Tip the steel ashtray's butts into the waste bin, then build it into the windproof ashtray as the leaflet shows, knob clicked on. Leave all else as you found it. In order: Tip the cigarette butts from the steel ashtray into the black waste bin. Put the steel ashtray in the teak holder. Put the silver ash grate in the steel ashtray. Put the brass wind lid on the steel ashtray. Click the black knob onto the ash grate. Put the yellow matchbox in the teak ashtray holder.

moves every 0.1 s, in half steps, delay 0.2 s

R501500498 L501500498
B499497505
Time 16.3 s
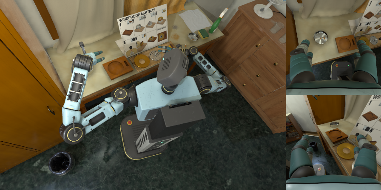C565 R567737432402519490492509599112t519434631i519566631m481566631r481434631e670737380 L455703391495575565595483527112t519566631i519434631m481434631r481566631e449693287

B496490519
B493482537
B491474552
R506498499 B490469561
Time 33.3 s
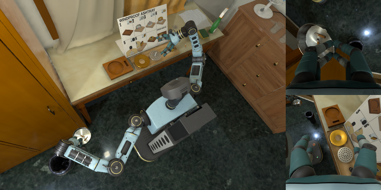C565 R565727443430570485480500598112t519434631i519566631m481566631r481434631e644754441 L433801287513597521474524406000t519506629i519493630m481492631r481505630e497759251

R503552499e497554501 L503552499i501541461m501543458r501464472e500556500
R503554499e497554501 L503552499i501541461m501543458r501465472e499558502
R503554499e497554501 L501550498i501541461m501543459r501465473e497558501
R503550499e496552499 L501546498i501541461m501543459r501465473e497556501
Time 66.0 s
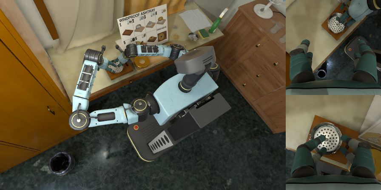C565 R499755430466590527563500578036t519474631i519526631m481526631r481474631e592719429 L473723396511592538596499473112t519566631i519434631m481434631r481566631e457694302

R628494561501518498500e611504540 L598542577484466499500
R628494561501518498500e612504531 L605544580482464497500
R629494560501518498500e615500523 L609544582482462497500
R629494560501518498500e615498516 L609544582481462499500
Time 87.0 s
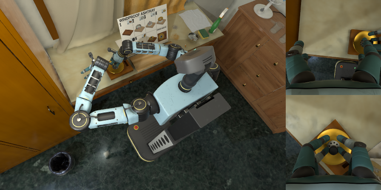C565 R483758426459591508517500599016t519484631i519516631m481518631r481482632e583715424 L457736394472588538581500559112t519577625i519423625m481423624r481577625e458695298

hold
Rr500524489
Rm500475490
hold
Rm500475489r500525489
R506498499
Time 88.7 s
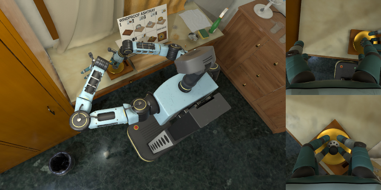C565 R483759426458591508517500599016t519484631i519516631m481518632r481482632e583715424 L457736394472588538581500559112t519577625i519423625m481423624r481577625e458695298

Rm500472485
Rm500471485
Rr500529485
Rt500490500i500510500m500480488r500520488
Rt500478500i500522500m500493493r500507493
Rt500472500i500529500m500505497r500494497
Rm500510499r500489499
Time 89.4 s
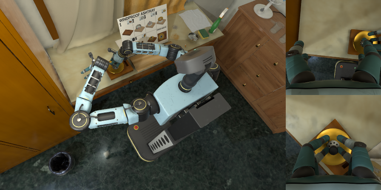C565 R483759426459591507517500599025t519479631i519520631m481518631r481482631e583715424 L457736394472588538581500559112t519577625i519423625m481423624r481577625e458695298

Rm500515500r500485500
Rm500520502r500481502
Ri500502500m500519502r500482502
Rm500514502r500487502
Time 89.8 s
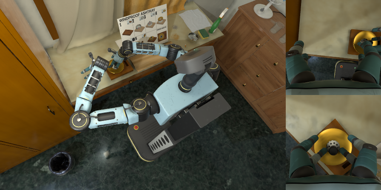C565 R483759426459591508517500599074t519455631i519545631m481529629r481470629e583715424 L457736394472588538581500559112t519577625i519423625m481423624r481577625e458695298

Rr500492501
hold
R508488498
R521464498
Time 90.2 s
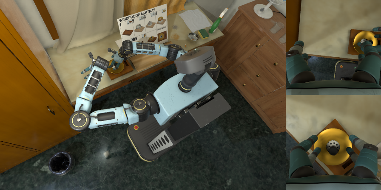C565 R483759426459591508517500599076t519454631i519546631m481545631r481455631e583715424 L457736394472588538581500559112t519577625i519423625m481423624r481577625e458695298

R544446503500496500500
R574446519498492499500
R599462539499486497500e583498555
R617480556499482497500
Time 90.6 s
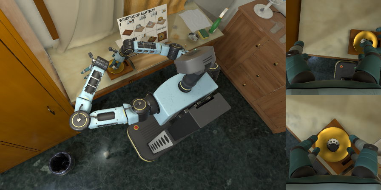C565 R487754426458591507516500599076t519454631i519546631m481545631r481454631e588715428 L457736394472588538581500559112t519577625i519423625m481423624r481577625e458695298

R624492564499480497500
R625498565499480497500
R625502565501480496500
R625502565501480496500
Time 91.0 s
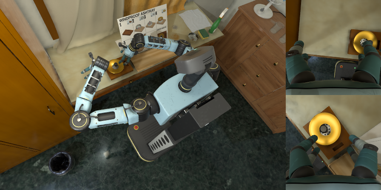C565 R505750434458591503507500600076t519454631i519546631m481545631r481454631e606716436 L457736394472588538581500559112t519577625i519423625m481423624r481577625e458695298

R625502565499480494500e612494517
R625502565499480494500e610490510
R625502565501478496500e607486503
R627502566501478496500e604486497
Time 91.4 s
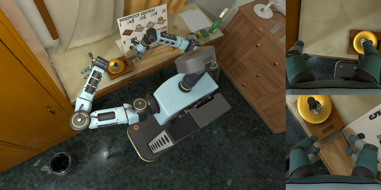C565 R525751445460591499496499600076t519454631i519546631m481545631r481454631e625716440 L457736394472588538581500559112t519577625i519423625m481423624r481577625e458695298

R627500566501478496500e598482492
R627502566499480497500
R625500565499480497500
R625502565499480497500
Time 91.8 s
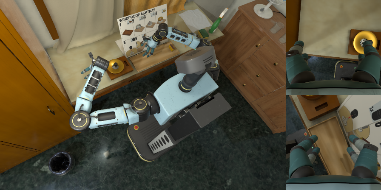C565 R546751455462592495484499599076t519454631i519546631m481545631r481454631e642714439 L457736394472588538581500559112t519577625i519423625m481423624r481577625e458695298

R625500565501480496500
R624502566501480496500
R623500565501480496500
R623502565501480496500
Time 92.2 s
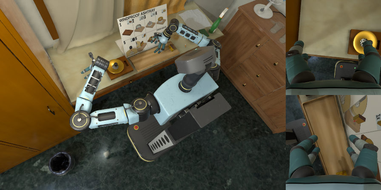C565 R566751466463593491473499596076t519454631i519546631m481545631r481454631e654710435 L457736394472588538581500559112t519577625i519423625m481423624r481577625e458695298

R624500564501480496500
R624502564501480496500
R624500564501480496500
R624502564502480497500
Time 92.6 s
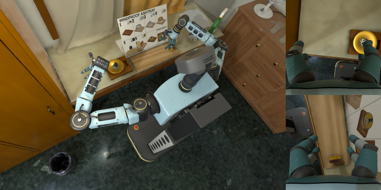C565 R586752477466593487462499592076t519454631i519546631m481545631r481454631e661707432 L457736394472588538581500559112t519577625i519423625m481423624r481577625e458695298

R608512555501482498500
R573536536501486498500e499498502
R536550515
R512540504
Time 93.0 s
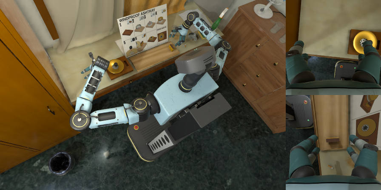C565 R605753487469594483452499588076t519454631i519546631m481545631r481454631e663706431 L457736394472588538581500559112t519577625i519423625m481423624r481577625e458695298

hold
R501506498501500498500
hold
hold
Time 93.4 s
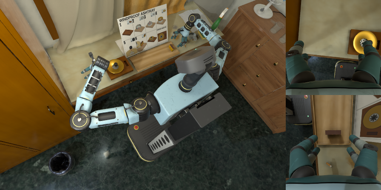C565 R608759488470594483450500586076t519454631i519546631m481545631r481454631e663707431 L457736394471588538581500559112t519577625i519423625m481423624r481577625e458695298

hold
hold
R499498497
R497498498
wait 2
R499500497
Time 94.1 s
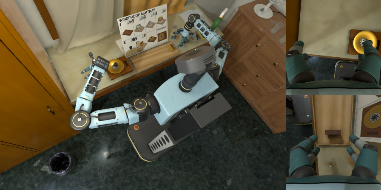C565 R608759488470594483450500586076t519454631i519546631m481545631r481454631e663707431 L457736394471588538581500559112t519577625i519423625m481423624r481577625e458695298

hold
hold
R498522496
R495546494
R493558493500498500500
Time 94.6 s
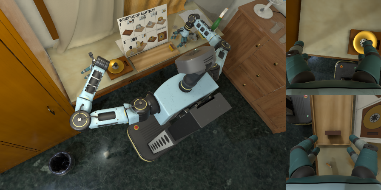C565 R607760488470594483450500586076t519454631i519546631m481545631r481454631e663707431 L457736394471588538581500559112t519577625i519423625m481423624r481577625e458695298

R491556492
R491548492
R490540490
R493526493
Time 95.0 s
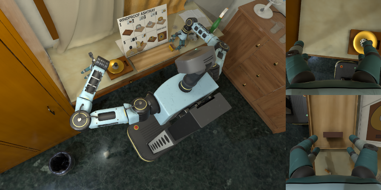C565 R606769487470594482449500586076t519454631i519546631m481545631r481454631e661710431 L457736394471588538581500559112t519577625i519423625m481423624r481577625e458695298

hold
hold
R499500497
hold
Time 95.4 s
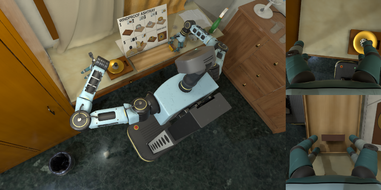C565 R605773486470594483449500586076t519454631i519546631m481545631r481454631e661711431 L457736394471588538581500559112t519577625i519423625m481423624r481577625e458695298

hold
Rt500511500i500488500m500488500r500511500
hold
Rt500511500i500488500m500489500r500511500
Rt500501500i500499500m500499500r500501500
Rt500506499i500492499m500492499r500508499
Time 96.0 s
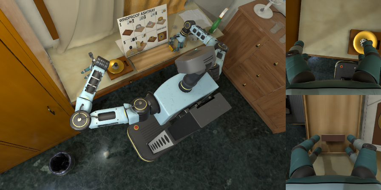C565 R605773486470594483449500586058t519463631i519537631m481536631r481462631e661711431 L457736394471588538581500559112t519577625i519423625m481423624r481577625e458695298

Rt500505500i500495500m500495500r500505500
hold
Rt500504499i500494499m500495499r500505499
Rt500509498i500484497m500487497r500513497
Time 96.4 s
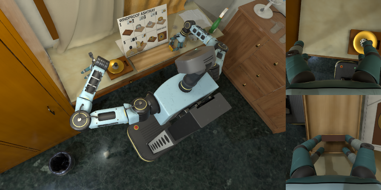C565 R605773486470594483449500586050t519467631i519533631m481530631r481469631e661711431 L457736394471588538581500559112t519577625i519423625m481423624r481577625e458695298

Rt500515496i500475493m500479494r500521494
R501488498
R501470498t500515497i500476494m500489497r500511497
R499444497t500511498i500482496m500502501r500498501
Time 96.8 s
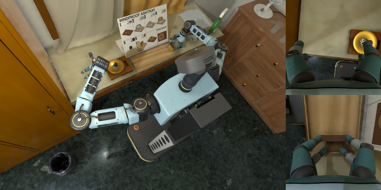C565 R605773486470594483449500586047t519469631i519532631m481516628r481483628e661711431 L457736394471588538581500559112t519577625i519423625m481423624r481577625e458695298

R493418495t500509499i500486498m500508503r500492503
R473412483t500507500i500489499m500511504r500489504
R438428467t500505500i500491499m500510503r500490503
R406454450t500504500i500492499m500508502r500492502
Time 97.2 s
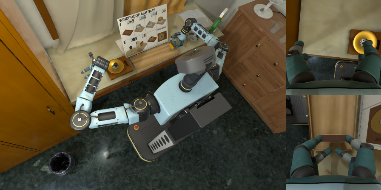C565 R604763486470594483449500586048t519469631i519533631m481515628r481484628e662708431 L457736394471588538581500559112t519577625i519423625m481423624r481577625e458695298

R384474439i500493499m500506501r500494501e465506519
R375488435t500504499
R373492434t500503499i500494499m500503500r500497500
R374496433t500504499i500493499m500501500r500499500
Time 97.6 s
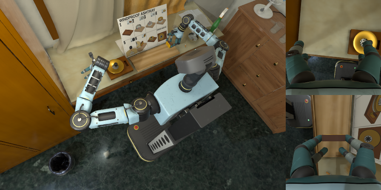C565 R589756479471594483449500586049t519468631i519533631m481524630r481475630e658709434 L457736394471588538580500559112t519577625i519423625m481423624r481577625e458695298

R374496433t500507499i500488498m500497499r500503499
R374496433t500510498i500484497m500491498r500509498
R373494434t500513498i500480496m500488497r500512497
R373494434t500511498i500482496m500492498r500508498
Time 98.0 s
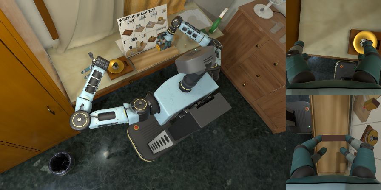C565 R568755468471594483449500586049t519468631i519533631m481524630r481475630e647712437 L457736394471588538580500559112t519577625i519423625m481423624r481577625e458695298

R373496434t500509499i500486497m500499500r500501500e405508515
R374496433t500507499i500488498m500505501r500495501
R374496433t500505500i500491499m500508502r500492502
R374494433t500505500i500492499m500507502r500492502
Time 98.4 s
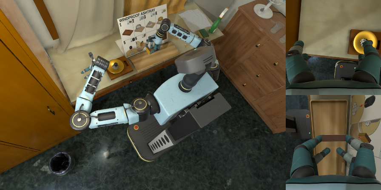C565 R544755456471594482449500586048t519469631i519533631m481517628r481482629e631714440 L457736394471588538580500559112t519577625i519423625m481423624r481577625e458695298

R375496435t500504499i500493499m500506501
R387500442t500504499i500494499m500505501r500496501
R408510451r500497500
R439514465t500506500i500490499m500498500r500502500
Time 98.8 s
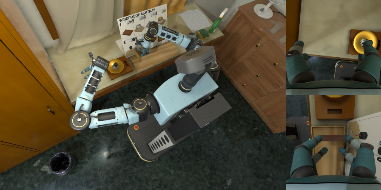C565 R526754447471594482449501586049t519468631i519533631m481524630r481475630e613715439 L457736394471588538580500559112t519577625i519423625m481423624r481577625e458695298

R469512481t500510498i500484497m500492498r500508498
Rt500512498i500481496m500488497r500511497
R498502499t500511498i500483497m500492498r500507498
Rt500508499i500487498m500499500r500500501
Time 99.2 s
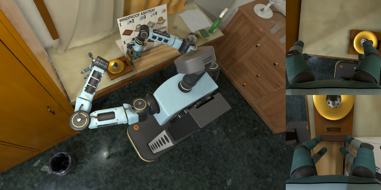C565 R515756442471594483449500586048t519469631i519533631m481521630r481478630e606715437 L457736394472588538580500559112t519577625i519423625m481423624r481577625e458695298

Rt500506499i500489498m500505501r500495501
R501500498t500504500i500492499m500508502r500493502
R499508497500500507500i500493499m500508502r500493501
R496518495497500515500t500504500i500494499r500494501
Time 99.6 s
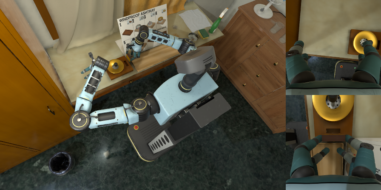C565 R515757442471594483449500586048t519469631i519533631m481519629r481480629e606715437 L457736394472588538581500559112t519577625i519423625m481423624r481577625e458695298

R495528494495500521500m500504501
R493532493494502523500t500505499i500492499m500501500r500499500
R491534492495502525500t500507498i500488498m500497499r500504499
R491534492496500524500t500508499i500487498m500494499r500506499
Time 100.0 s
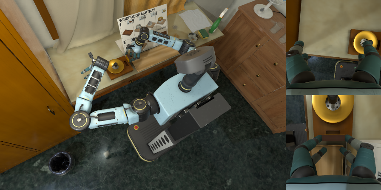C565 R514760441463591481449497586049t519468631i519533631m481525631r481473630e609720436 L457736394472588538581500559112t519577625i519423625m481423624r481577625e458695298

R493536493496500519500t500508499i500486498m500494499
R496534495497500515500i500487498m500497499
R498530496t500506499i500489498m500501500r500499500e508512496
R501520498t500505500i500491499m500504501r500497501
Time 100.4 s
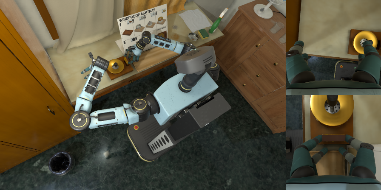C565 R512766440453586479450493586048t519469631i519533631m481521630r481478630e613725434 L457736394472588538581500559112t519577625i519423625m481423624r481577625e458695298

R504512498t500504500i500492499m500505501r500495501
R508506498i500493499
R511502498t500504499i500494499m500503500r500496500
R511500498
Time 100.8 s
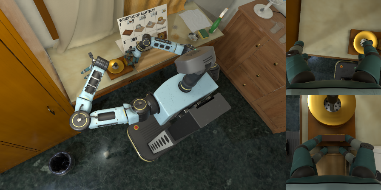C565 R511769439450584479450493586049t519468632i519533631m481524630r481476630e614726434 L457736394472588538581500559112t519577625i519423625m481423624r481577625e458696298

R508500498501500491500t500506499i500491499m500499500r500501500
R502500497504500483500t500508499i500486498m500494499r500506499
R495504497507500473500t500511498i500481497m500489498r500511498
R492506497507500468500t500510498i500483497m500492498r500509498
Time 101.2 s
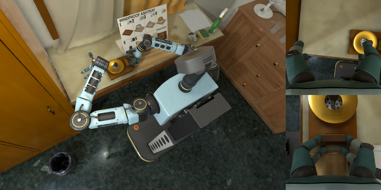C565 R513769439452585479450493586049t519468631i519533631m481525630r481474630e613725435 L457736394472588538581500559112t519577625i519423625m481423624r481577625e458696298

R491508496506500470500t500508499i500486498m500498500r500502500
R492506497506500477500t500505499i500489498m500504501r500496501
R496504499t500504499i500491498m500507501r500493501
Ri500492499m500507501r500494501
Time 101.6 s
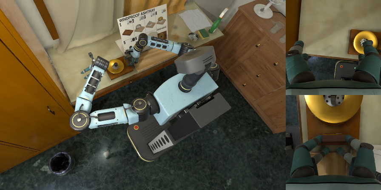C565 R511771439468593482449499586048t519469631i519533631m481518629r481481629e604721434 L457736394472588538580500559112t519577625i519423625m481423624r481577625e458696298

Rt500504500i500493499r500495501
Rt500505500r500498501
Rt500508499i500488498m500497499r500503499
Rt500510498i500485497m500493498r500507498
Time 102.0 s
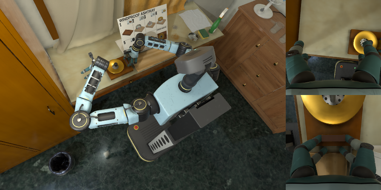C565 R511771439470594483449500586049t519468631i519533631m481524630r481475630e603721434 L457736394472588538581500559112t519577625i519423625m481423624r481577625e458696298

R503500499t500505499i500493499m500497499r500503499
Rt500499500i500501500m500503501r500497501
Rt500497500i500502500m500507501r500493501
Rt500495500i500504500m500508501r500492501
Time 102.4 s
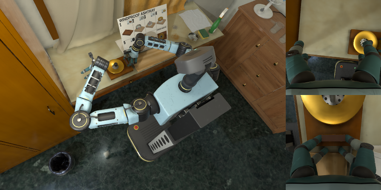C565 R511771439470594483449500586049t519468631i519533631m481521629r481478629e603721434 L457736394472588538581500559112t519577625i519423625m481423624r481577625e458696298

Rt500489500i500510500m500516501r500484501
Rt500489500i500511500m500517501r500483501
Rt500493500i500507500m500514501
Rt500498500m500508500r500492500
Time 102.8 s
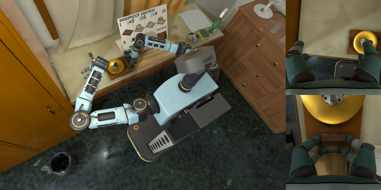C565 R511772439470594483449500586063t519460631i519539631m481532631r481467631e603721434 L457736394472588538581500559112t519577625i519423625m481423624r481577625e458696298

Rm500504500
hold
R506484502
R515458506
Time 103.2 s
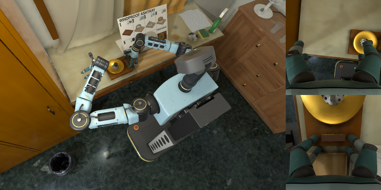C565 R511771439470594483449500586072t519456631i519544631m481543631r481456631e603721434 L457736394472588538581500559112t519577625i519423625m481423624r481577625e458696298

R530430506
R549410500
R566406485
R582412466
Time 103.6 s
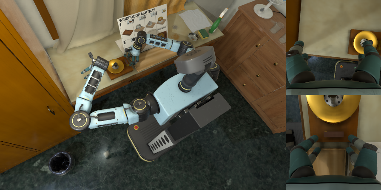C565 R514762440470594483450499586072t519456631i519544631m481543631r481456631e607718436 L457736394472588538581500559112t519577625i519423625m481423624r481577625e458696298

R587426455
R582438455e567484515
R565454462
R540472477
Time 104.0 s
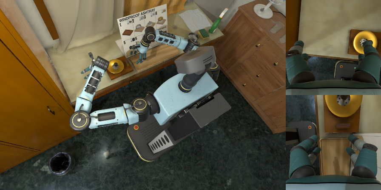C565 R527749434469594484450498586072t519456631i519544631m481544631r481456631e619716439 L457736394472588538581500559112t519577625i519423625m481423624r481577625e458695298

hold
hold
hold
hold
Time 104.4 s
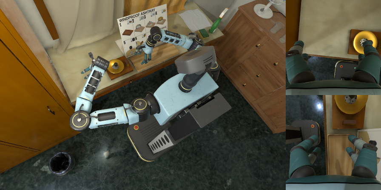C565 R532746431470594483450499586072t519456631i519544631m481543631r481456631e623715440 L457736394472588538581500559112t519577625i519423625m481423624r481577625e458695298

hold
hold
R504500501
hold
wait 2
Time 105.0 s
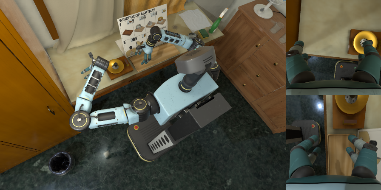C565 R532746431470594483449500586072t519456631i519544631m481543631r481456631e623715440 L457736394472588538581500559112t519577625i519423625m481423624r481577625e458695298

hold
hold
hold
hold
